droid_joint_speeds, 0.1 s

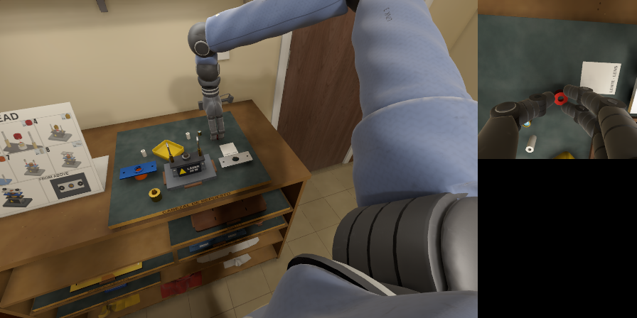R joints 119 47 -129 105 -70 14 -20, 749 -368 53, 0 -1 -100, -96 27 0, 12, tips 0 -15 176, 15 19 178, -15 18 178. Torso joints 628. Base. Camera 123 -54 587, 58 -41 -70, -57 -82 0

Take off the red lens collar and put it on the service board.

[-0.10, 0.02, 0.03, -0.25, 0.04, 0.37, -0.23, 1.00, 0.000, 0.000, 0.000, 0.000, 0.000, 0.000, 0.000, 0.000, 0.000, -0.001, 0.000, 0.000, 0.00]
